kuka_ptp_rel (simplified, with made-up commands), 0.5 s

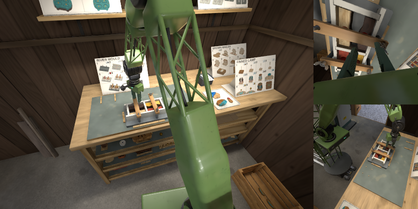R joints -18 30 115 0 35 70, 716 210 963, 0 0 -100, 79 62 0, 46. Torso joints 606. Base. Camera 22 181 1534, 73 -11 -67, -15 -99 0

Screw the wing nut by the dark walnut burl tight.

PTP_REL {A1 0.03, A2 1.86, A3 -4.30, A4 0.01, A5 2.41, A6 -0.05}
GRIP(46.3)
